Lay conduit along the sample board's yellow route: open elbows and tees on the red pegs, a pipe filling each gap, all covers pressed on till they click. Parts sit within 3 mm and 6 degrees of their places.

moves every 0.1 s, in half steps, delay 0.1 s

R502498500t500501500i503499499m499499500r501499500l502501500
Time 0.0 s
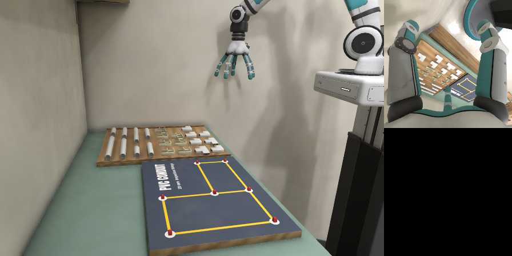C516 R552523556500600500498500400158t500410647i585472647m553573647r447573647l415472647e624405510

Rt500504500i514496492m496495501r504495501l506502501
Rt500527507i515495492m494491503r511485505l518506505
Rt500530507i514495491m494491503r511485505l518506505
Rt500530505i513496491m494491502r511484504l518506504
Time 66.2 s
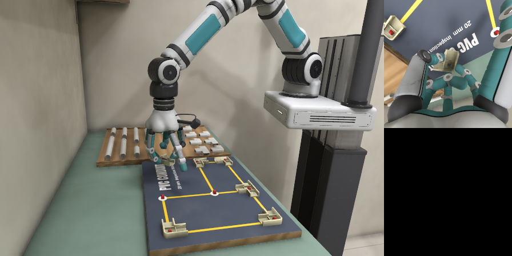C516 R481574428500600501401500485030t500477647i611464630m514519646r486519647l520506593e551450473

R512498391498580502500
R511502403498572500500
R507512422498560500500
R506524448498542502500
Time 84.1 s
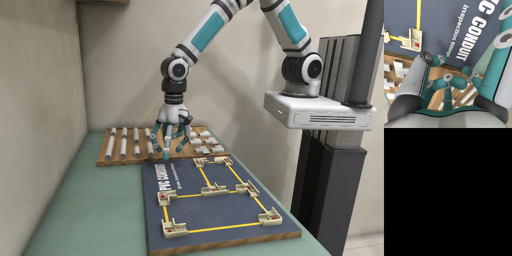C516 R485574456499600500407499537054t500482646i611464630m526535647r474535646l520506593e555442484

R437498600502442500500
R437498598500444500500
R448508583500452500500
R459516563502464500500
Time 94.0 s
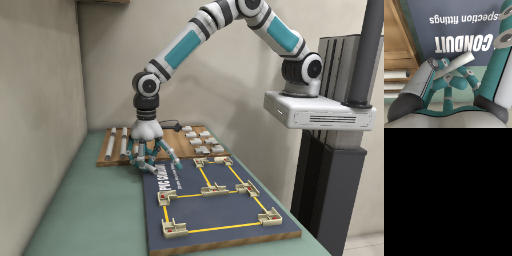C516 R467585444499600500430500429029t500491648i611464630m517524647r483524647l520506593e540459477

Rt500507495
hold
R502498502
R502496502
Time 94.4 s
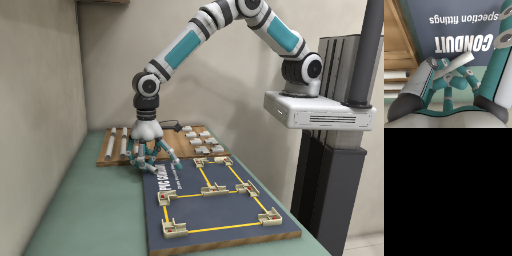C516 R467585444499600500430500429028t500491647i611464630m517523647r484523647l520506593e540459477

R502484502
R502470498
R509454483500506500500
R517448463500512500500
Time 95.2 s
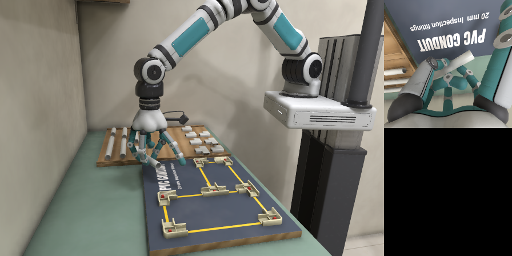C516 R472574430499600500420500440028t500491647i611464630m517523647r484523647l520506593e546455472

R539498396498530500500
R539498396498530500500
R539498394498528500500
R539498398500528500500
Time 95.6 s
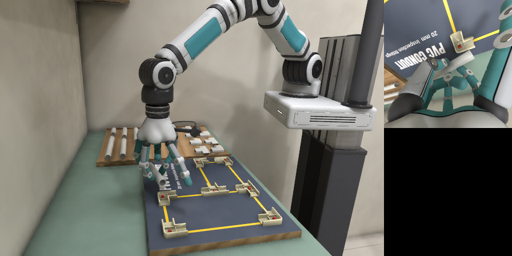C516 R480574406499600500408500460028t500491647i611464630m517523647r484523647l520506593e550460461

R534506414500524500500
R527516434498518500500
R517524461498512500500
R509528483498506500500
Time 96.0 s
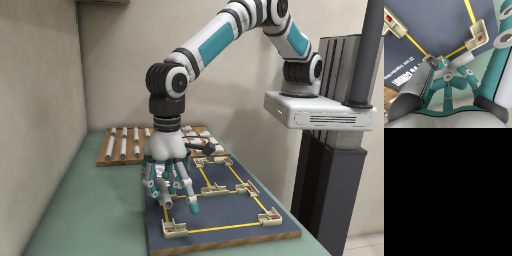C516 R488576386500600501403500477028t500491647i611464630m517523647r484523647l520506593e552468451

R504518494
hold
hold
hold
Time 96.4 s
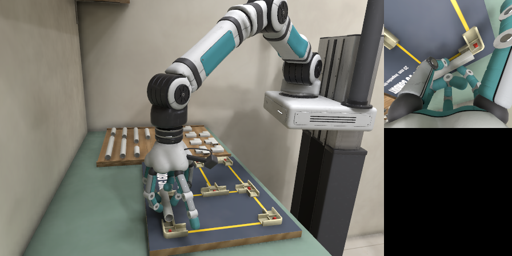C516 R489581383500600500402500480028t500491647i611464630m517523647r484523647l520506593e552471449

R502502504504500502500
R500508504508500503500
R502510502508500501500
R502508500506500500500
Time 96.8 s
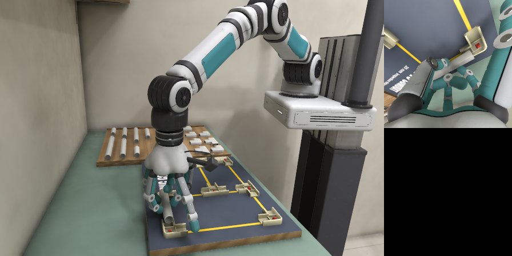C516 R488582384499600504402500480028t500491647i611464630m517523647r484523647l520506593e552473448

R504506498
R504502496
R504502498494500500500
R502502502490500499500
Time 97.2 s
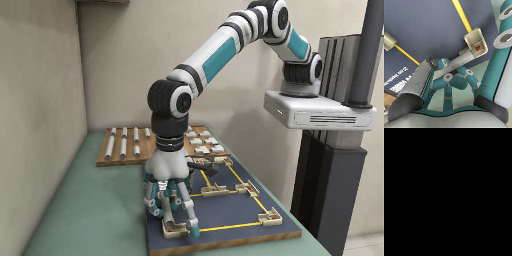C516 R489584383499600506402500480028t500491647i611464630m517523647r484523647l520506593e551475447

R500502506492500499500
R502500506494500500500
R502498504
hold
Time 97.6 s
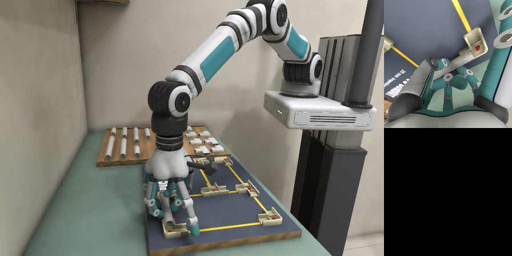C516 R489584383500600500402500480028t500491647i611464630m517523647r484523647l520506593e551473449

hold
Rt500490500m505507500r495507500
Rt500489499m504506498r496506498
Rt500489499m504506498r496506498
R502498502t500495500m504506500r496505500
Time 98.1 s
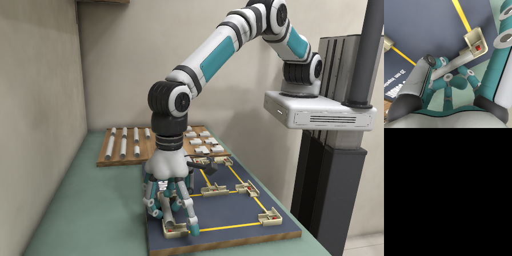C516 R489585383500600500402500480037t500485646i611464630m519526646r481526646l520506593e551473449

Rt500501501m502503501r498503501
Rt500504501r499501501
Rm499499501r500499501
hold
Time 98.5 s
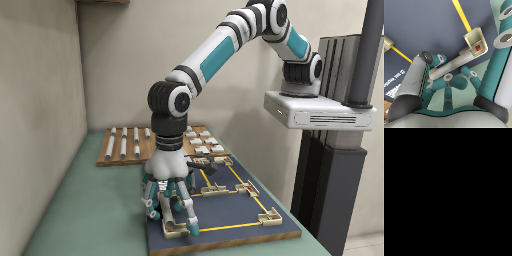C516 R488585383500600500402500480047t500482647i611464630m522531646r478531646l520506593e551473449

hold
hold
R502484502
R502468506
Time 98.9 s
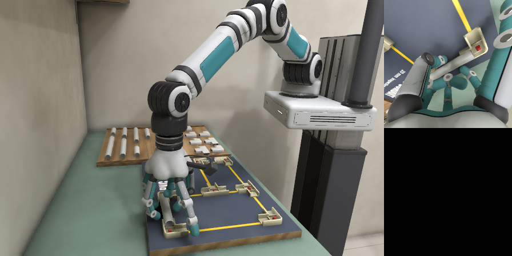C516 R489584383500600500402500480044t500484647i611464630m521530647r478530647l520506593e551473449

R494456524
R485452545
R474464580
R464480608
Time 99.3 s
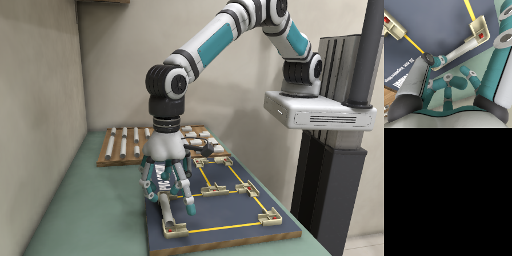C516 R485575393499600500402499480044t500484647i611464630m521529647r478530647l520506593e551464455

R459490621
R459496621
R459498621
R460498619
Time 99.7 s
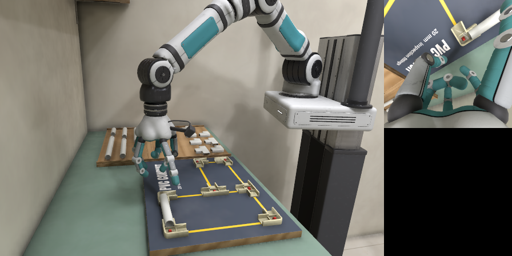C516 R476574417500600499402500480044t500484647i611464630m521529647r478530647l520506593e548458465

R459496621
R459498621
R460498619
R460498619
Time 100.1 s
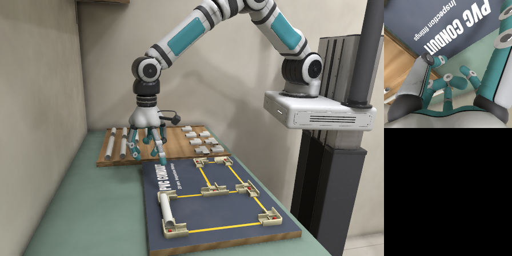C516 R467574443500600499402500480044t500484647i611464630m521529647r478530647l520506593e544454477

R459498621
R460498617
R467506600
R474516578
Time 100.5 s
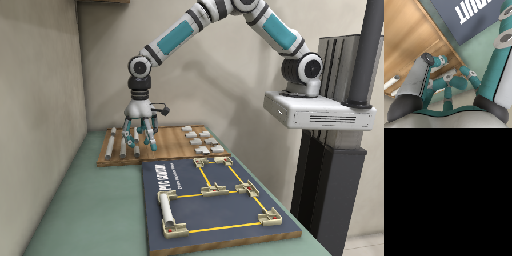C516 R456575471500600499402500480044t500484647i611464630m521529647r478530647l520506593e539455491

R485526549
R494530524
R499520508500498500500
hold
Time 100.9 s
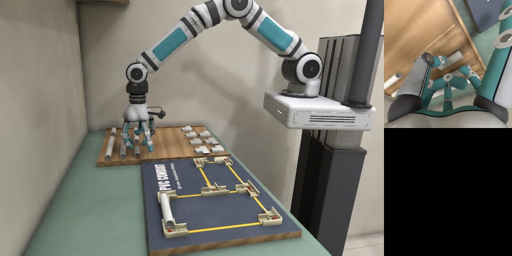C516 R454580478500600500402500480044t500484647i611464630m521529647r478530647l520506593e536458494

hold
hold
R502508502
R502520502
R502524502
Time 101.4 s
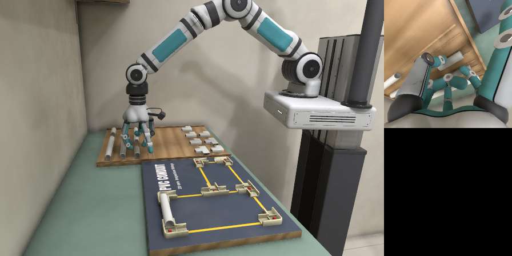C516 R454582478500600500402500479044t500484647i611464630m521529647r478530647l520506593e535460494

R502518500
R502512500
R502508502
hold
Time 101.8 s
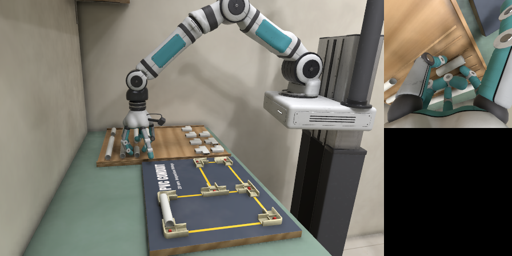C516 R454586478500600500402500479044t500484647i611464630m521529647r478530647l520506593e534462493

hold
hold
Rt500508500m495494500r505494500
hold
hold
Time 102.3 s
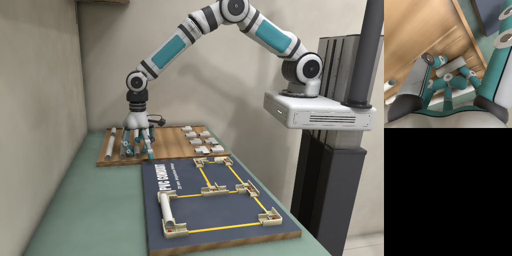C516 R454587478500600500402500479041t500485647i611464630m521529647r479529647l520506593e533462493

Rr502497500
Rt500503500m499497500
Rt500504499m499496499r502496499
Rt500505498m498495498r502495498
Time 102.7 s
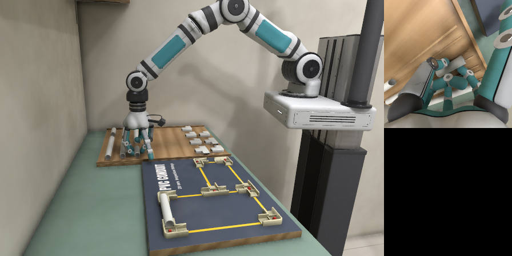C516 R454587478500600500402500479030t500491648i611464630m517524647r483524647l520506593e533462493

Rt500506497m498494498r503494498
Rt500506496m498494497
Rt500507494m498493497r503494497
hold
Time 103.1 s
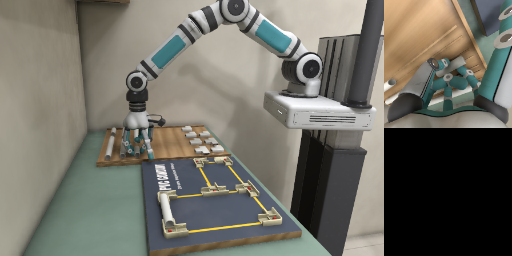C516 R454587478500600500402500479028t500492647i611464630m517524647r483524647l520506593e533462493

hold
R504484502
R506468498500498500500
R517448487498490500500
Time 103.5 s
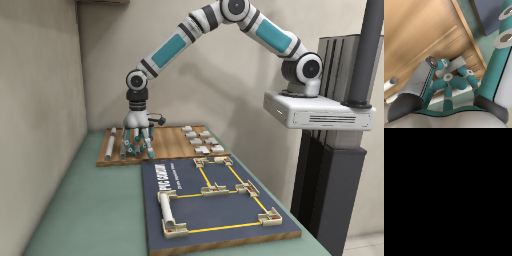C516 R454585478500600500402500479028t500492646i611464630m517523646r483523646l520506593e534461493

R536440470496480500500
R564452448494464500500
R587474428490450499500
R596490418488444501500
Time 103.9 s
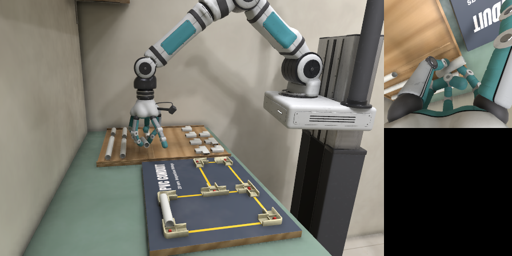C516 R464575469501600496409499459028t500492646i611464630m517523646r484523646l520506593e542452492

R596496418488442501500
R596498420488442501500
R596500420486442503500
R596500418486444505500
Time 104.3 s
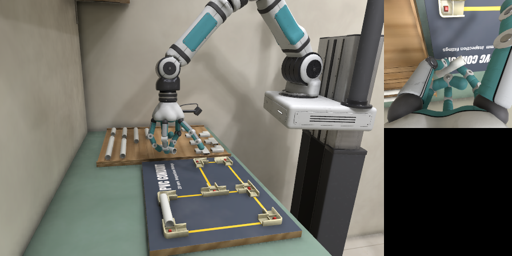C516 R485574450502599488436492424028t500492646i611464630m517523646r484523646l520506593e552443486

R596498418486444505500
R596498418485444507500
R594498418485444509500
R596498420485444509500
